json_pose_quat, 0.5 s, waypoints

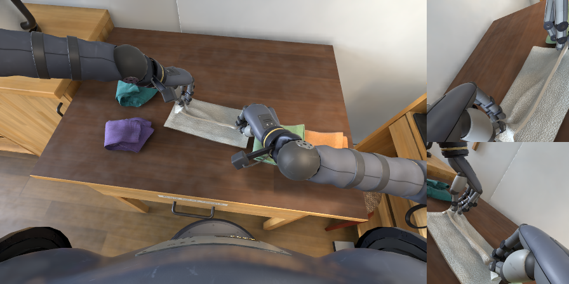R 422 -77 861, 35 23 -91, 90 18 39, 0, tips 16 41 125, 22 52 126, 3 47 125, -13 47 122, -28 49 109. L 514 87 851, 0 0 -100, -70 71 0, 2, tips 13 -38 124, 20 -53 126, 4 -58 125, -12 -49 121, -28 -51 110. Base. Head 0 62. Camera 115 0 1346, 47 0 -88, 0 -100 0
{"right": {"position": [0.422, -0.077, 0.861], "rotation": [0.068, 0.608, 0.765, 0.202], "gripper": 0.000, "thumb": [0.016, 0.041, 0.125], "index": [0.022, 0.052, 0.126], "middle": [0.003, 0.047, 0.125], "ring": [-0.013, 0.047, 0.122], "little": [-0.028, 0.049, 0.109]}, "left": {"position": [0.514, 0.087, 0.851], "rotation": [0.002, 0.379, -0.926, 0.000], "gripper": 0.002, "thumb": [0.013, -0.038, 0.124], "index": [0.020, -0.053, 0.126], "middle": [0.004, -0.058, 0.125], "ring": [-0.012, -0.049, 0.121], "little": [-0.028, -0.051, 0.110]}, "base": [0.000, 0.000, 0.000], "head": [0.000, 1.082]}

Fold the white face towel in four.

{"right": {"position": [0.407, -0.073, 0.837], "rotation": [0.091, 0.612, 0.751, 0.230], "thumb": [0.019, 0.075, 0.106], "index": [0.019, 0.030, 0.116], "middle": [0.005, 0.037, 0.120]}, "left": {"position": [0.504, 0.090, 0.841], "rotation": [0.002, 0.384, -0.923, 0.000], "gripper": 0.000, "thumb": [0.019, -0.073, 0.107], "index": [0.020, -0.033, 0.117], "middle": [0.005, -0.050, 0.121]}}
